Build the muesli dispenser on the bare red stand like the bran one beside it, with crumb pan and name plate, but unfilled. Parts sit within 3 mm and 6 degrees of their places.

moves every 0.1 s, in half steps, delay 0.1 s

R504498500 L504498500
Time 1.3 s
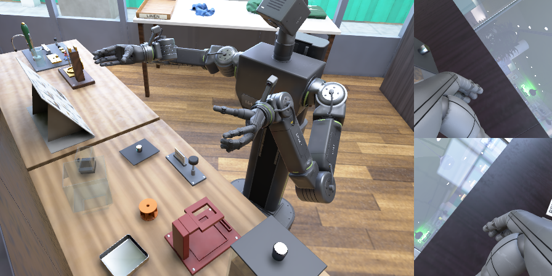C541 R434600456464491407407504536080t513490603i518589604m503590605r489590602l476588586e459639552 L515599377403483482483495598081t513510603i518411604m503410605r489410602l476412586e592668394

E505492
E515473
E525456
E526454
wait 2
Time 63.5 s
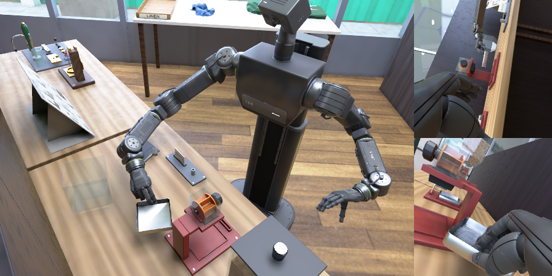C541 R467702404539585466522455414000t513535603i519545606m505543605r492535548l483532545e469675507 L621713402454569445588545483081t513510603i518411604m503410605r489410602l476412586e665678491

R599530518498436499500e520506450
R608530477500450497500e531504426
R605524442501468498500e538500411
R593518425500482500500
R575512424
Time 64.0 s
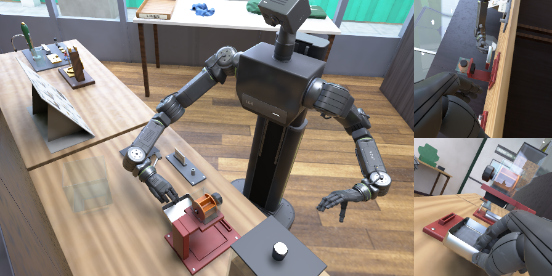C541 R486708406550585483553454429000t513535603i519545606m505544605r492535548l483532545e473676498 L620713402454569445588545483081t513510603i518411604m503410605r489410602l476412586e665677491

R562508432
R548506446
R537504458500500500500
R522502474
hold
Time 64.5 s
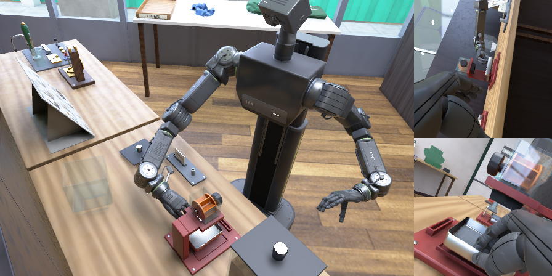C541 R498711393551585485556455431000t513535603i519545606m505543605r492535548l483532545e481675484 L621713402454569445588545483081t513510603i518411604m503410605r489410602l476412586e665677491

hold
hold
hold
hold
R502502501496500499500
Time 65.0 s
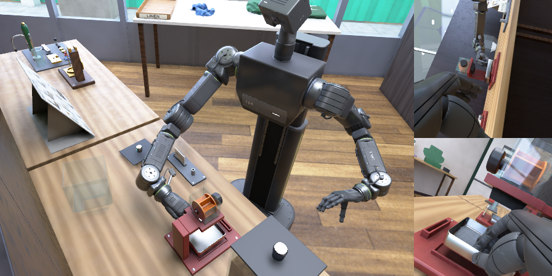C541 R499711391551585486556455431000t513535603i519545606m505543605r492535548l483532545e482675482 L621713402453569445588545483081t513510603i518411604m503410605r489410602l476412586e665677491

R502508501493500500500
R503512502
R503514502
R503514502496500499500
R502514501
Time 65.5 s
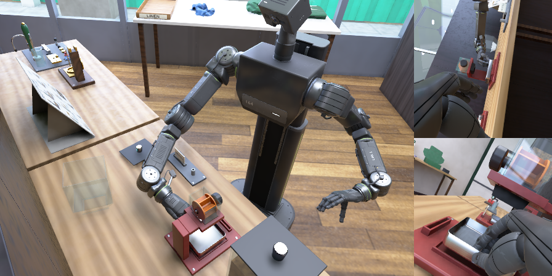C541 R500713391551585483556453432000t513535603i519545606m505543605r492535548l483532545e483676483 L621713402453569445588545483081t513510603i518411604m503410605r489410602l476412586e665677491

R502512501
R500508503
R500504503
hold
hold
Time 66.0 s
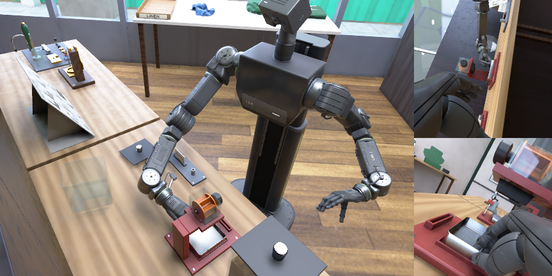C541 R500715391551584482556452433000t513535603i519545606m505543605r492535548l483532545e484677482 L621713402453569445588545483081t513510603i518411604m503410605r489410602l476412586e665677491

Rt503524487i497485493m499487492
Rt501510496i499494498m499495497
Rt499500500i499500500m501500500
Rt499499500i497501500m500501500
Rt499498500i499501500m500501500
Rt499497500i499501499m500502499
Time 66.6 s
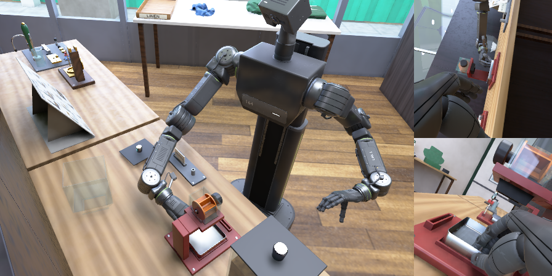C541 R500715391551584482556452433001t514534603i520548606m505546606r492535548l483532545e484677482 L621713402453569445588545483081t513510603i518411604m503410605r489410602l476412586e665677491

Rt499494500i500505499m501506499r500500501
Rt499491501i500506499m501508499l500500502
Rt498489502m500506501r500499505l500500503
Rt498488503i500501500m500502501l500500502
Rt498487502r500500502
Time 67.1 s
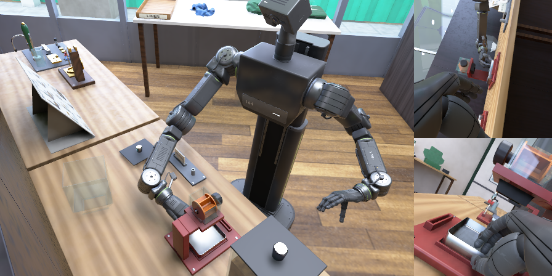C541 R500715391551584482556452433010t514531603i520554605m506554605r492534551l482532548e484677482 L621713402453569445588545483081t513510603i518411604m503410605r489410602l476412586e665677491

R500488503t498486503r500500502l500500501
R496474505t498486503
R487462517
R473456535t500503500r500500502l500501501
R462462549t501508499
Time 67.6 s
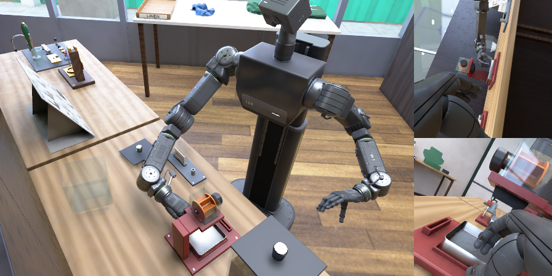C541 R499711392551584482556452433023t511517606i520553605m506553605r492534554l482532549e482677483 L621713402453569445588545483081t513510603i518411604m503410605r489410602l476412586e665678491

R459472554e460496552
R468482541e471496538
hold
R493496512
hold
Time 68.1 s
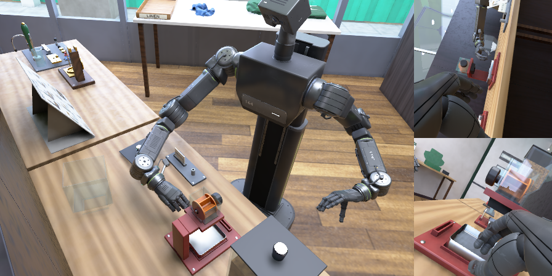C541 R493707400551584482556452433015t513525605i520553605m506553605r492534556l482533550e476676492 L621713402454569445588545483081t513510603i518411604m503410605r489410602l476412586e665678491

hold
R500498503
hold
R500492500e500494500 L500494503e500494500
R500482500e500484500 L500484503e500484500
R502468501e500470500 L500470503e500470500
R500454503e500456500 L500454503e500456500
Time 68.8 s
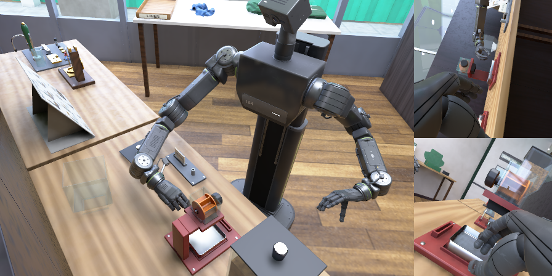C541 R493705400551584482556452433015t513525605i520553605m506553605r492534556l482533550e476676492 L621712402453569445588545483081t513510603i518411604m503410605r489410602l476412586e665677491

R500440503e499446502 L502440501e502446501
R500434503e499442502 L502432501e503440500
R500432503e499440502 L500432500e503440500
R500436503e499440502 L499436502e502440501
R500438503e500440500 L499438502e500442500
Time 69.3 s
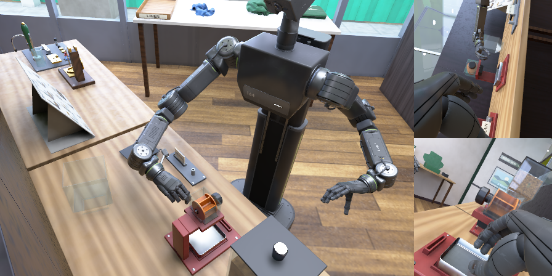C541 R493693400551584482556452433015t513525605i520553605m506553605r492534556l482533550e475664492 L621699402454569445588545483081t513510603i518411604m503410605r489410602l476412586e665665492

R500440503e500440500 L500440503e500440500
R500440503e500440500 L500440503e500440500
R502440501e500440500 L500440503e500440500
R502442501e501442498 L502442501e500442500
R500442500e501442498 L502442501e500444500
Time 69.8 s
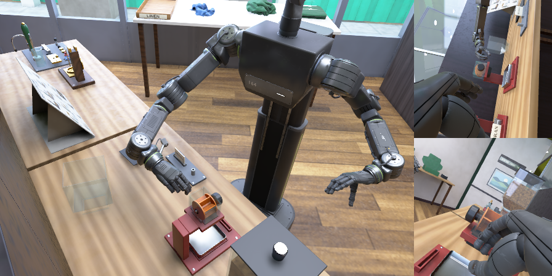C541 R493682400551584482556452433015t513525605i520553605m506553605r492534556l482533550e475654493 L621689402454569445588545483081t513510603i518411604m503410605r489410602l476412586e665655492

R499444502e501444498 L502444501e500444500
R500444503e500444500 L499444502e500444500
R500444503e500444500 L499444502e500444500
R500442503e500444500 L500442503e500444500
R500444503e500444500 L500444503e500444500
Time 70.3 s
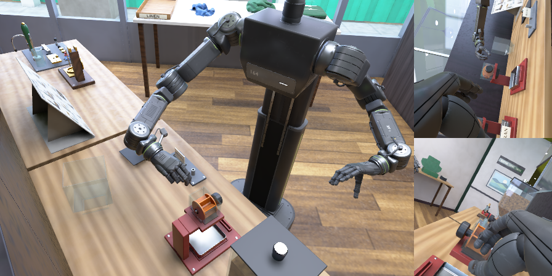C541 R493672400551584482556452433015t513525605i520553605m506553605r492534556l482533550e475643492 L621678402454569445588545483081t513510603i518411604m503410605r489410602l476412586e665644492

R500446503e501444498 L500446503e498446499
R500452503e504446498 L500452503e497448498
R500464503e504456498 L500464503e496458499
R502478501 L502478501e497474498
R502488501 Le498488499
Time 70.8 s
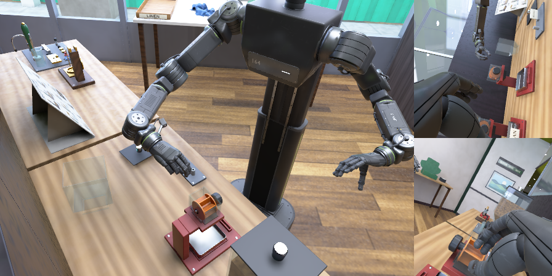C541 R493663400551584482556452433015t513525605i520553605m506553605r492534556l482533550e476633492 L621669402453569445588545483081t513510603i518411604m503410605r489410602l476412586e665634492

hold
hold
hold
hold
R497504518503510500500t500498500i500503500m500503500
R495512534507518498500t500497500
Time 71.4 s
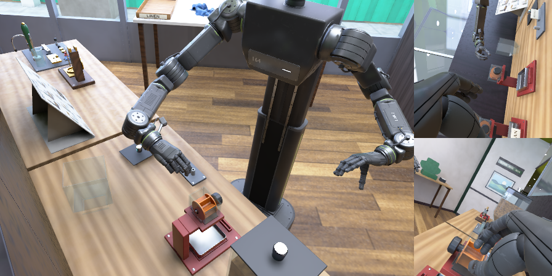C541 R493662400551584482556452433015t513525605i520553605m506553605r492534556l482533550e476631492 L621668402453569445588545483081t513510603i518411604m503410605r489410602l476412586e665633491

R491520558512532494500i500503500m500503500
R489526577514542491500 L499498504
R486534597518554489500
R485540612520562487500
R485544619523568487500
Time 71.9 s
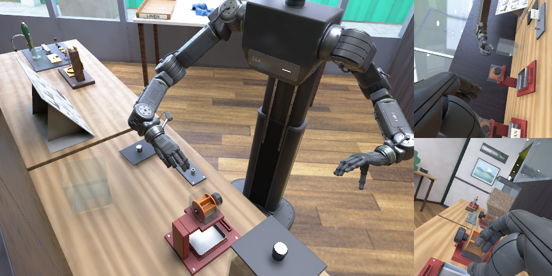C541 R491666410550584478539456419022t512522605i520557605m506557605r492534556l482533550e473636509 L621668402453569445588545483081t513510603i518411604m503410605r489410602l476412586e665633491

R485544622523568487500
R485544622524570485500
R485544622524570485500
R487542623524570485500
R488540621522568484500
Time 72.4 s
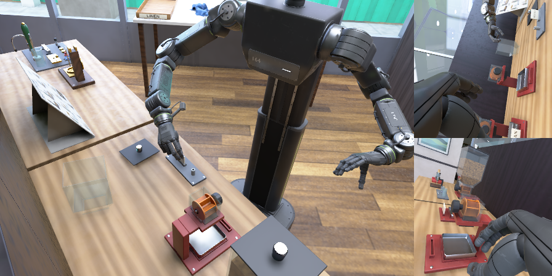C541 R486676435543585469488471405022t512522605i520557605m506557606r492534556l482533550e470629546 L621668402453569445588545483081t513510603i518411604m503410605r489410602l476412586e665633491

R487540619522568484500
R486542617523568487500
R481544617524570488500
R477548616526570489500
R477556606523566490500
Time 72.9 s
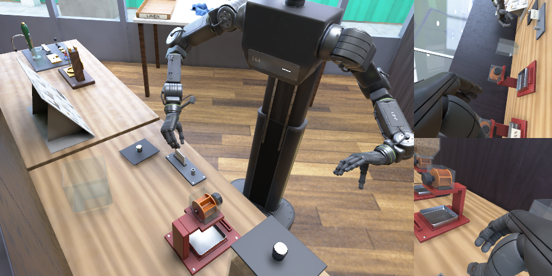C541 R484683456537586464450486415022t512522605i520557605m506557605r492534556l482533550e480629563 L621668402453569445588545483081t513510603i518411604m503410605r489410602l476412586e665633491

R481566591522558491500
R487570563515542494500
R495568536511526496500
R498552516
hold
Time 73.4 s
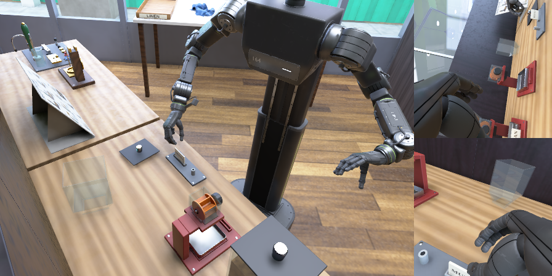C541 R481695471530588462423498436022t512522605i520557605m506557606r492534556l482533550e499636574 L621668402453569445588545483081t513510603i518411604m503410605r489410602l476412586e665633491

hold
R500504500
hold
hold
hold
R500500500
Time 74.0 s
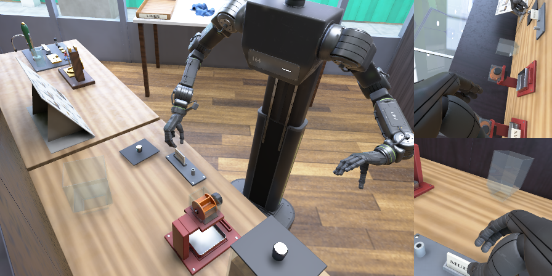C541 R481699472529588463422500438022t512522605i520557605m506557606r492534556l482533550e501638573 L621668402453569445588545483081t513510603i518411604m503410605r489410602l476412586e665633491

hold
R500502497
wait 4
R502516497
R504532491
R507546488
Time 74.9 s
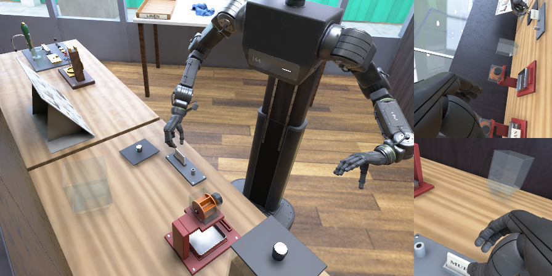C541 R481700472529588463422500438022t512522605i520557605m506557606r492534556l482533550e502639572 L621668402453569445588545483081t513510603i518411604m503410605r489410602l476412586e665633491

R508548486
R508544489
R507536490
R505524494
hold
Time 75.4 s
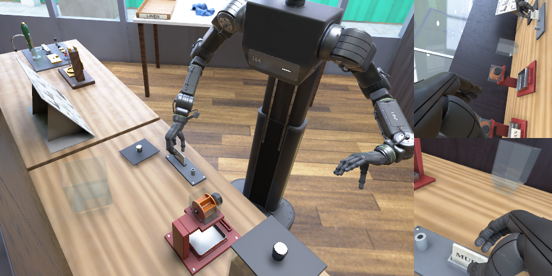C541 R483708470529588463422500437022t512522605i520557605m506557606r492534556l482533550e504643569 L621668402453569445588545483081t513510603i518411604m503410605r489410602l476412586e665633491

hold
hold
hold
Rt500504500i500498500m500497500
Rt500506500i500495500m500494500
Rt500506500
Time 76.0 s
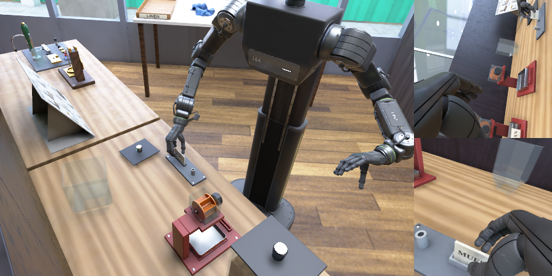C541 R483709469529588463422500438019t513524605i520556605m506555606r492534556l482533550e505644568 L621668402453569445588545483081t513510603i518411604m503410605r489410602l476412586e665633491

Rt500506500i500495500m500494500
Rt500505500i500495500m500494500
Rt500505500i500495500m500494500
Rt500505500i500495500m500494500
Rt500506500i500495500m500497500
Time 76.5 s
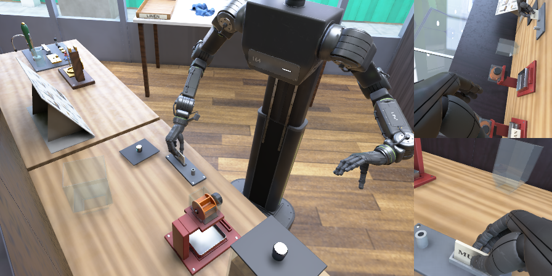C541 R483709469529588463422500438003t513532605i520548605m506546606r492534556l482533550e505644568 L621668402453569445588545483081t513510603i518411604m503410605r489410602l476412586e665633491

Rt500502499i500495500m499498499
R500502500t501508497i499498499m499495497r500500499
Rt501514494i499495497m499492496r500500497l501501498
Rt502518493i498494497m499492496
Ri499494497l501500498
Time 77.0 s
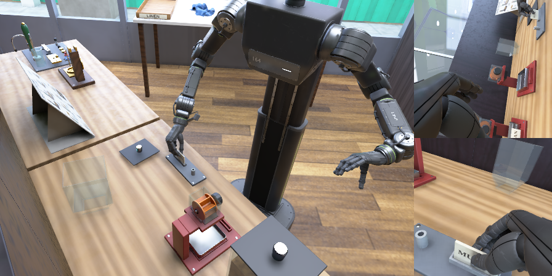C541 R483709469529588463422500438000t513533605i520545605m505545606r492534554l482533549e505644568 L621668402453569445588545483081t513510603i518411604m503410605r489410602l476412586e665633491

Rt501516494m499491496r500500498l500500498
Ri499493497r500500498l500500498
Rm500491495r500500498l500500498
hold
Rr500500498l500500498
hold
Rr500500498l501499500
Rm500493497
Rl501499501
hold
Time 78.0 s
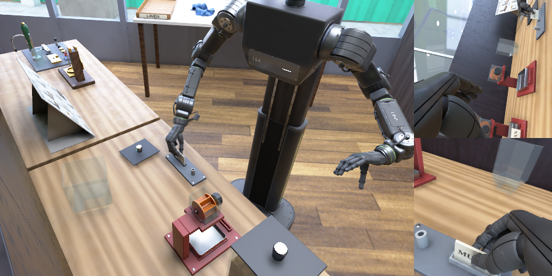C541 R483710469529588463422500438000t513533605i520545605m505545606r492533549l483533545e505644568 L621668402453569445588545483081t513510603i518411604m503410605r489410602l476412586e665633491

hold
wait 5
R500490500
R500480500
R500466500
R498458499
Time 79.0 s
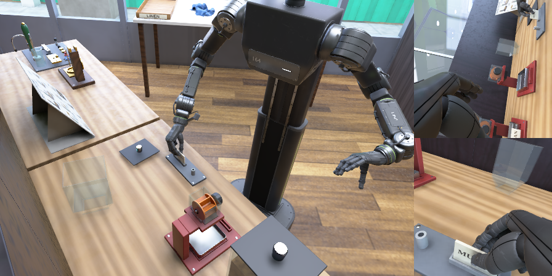C541 R483709469529588463422500438000t513534605i520545605m506545606r492533549l483532545e505644568 L621668402453569445588545483081t513510603i518411604m503410605r489410602l476412586e665633491

R498456499
R500462500
R501474498
hold
hold
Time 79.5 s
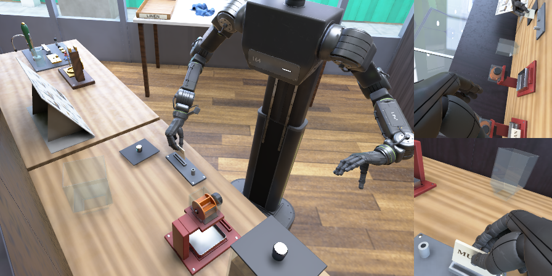C541 R483701469529588463422500438000t513534605i520545605m506545606r492533549l483532545e503641570 L621668402453569445588545483081t513510603i518411604m503410605r489410602l476412586e665633491

hold
hold
R506488489
R515476477
R530464455502502501500
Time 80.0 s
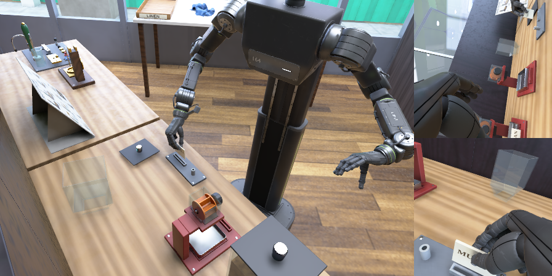C541 R483700468529588463422500438000t513534605i520545605m506545606r492533549l483532545e503641570 L621668402453569445588545483081t513510603i518411604m503410605r489410602l476412586e665633491

R543460434
R558466408500502503500
R569474389
R579484374500500503500
R583492365
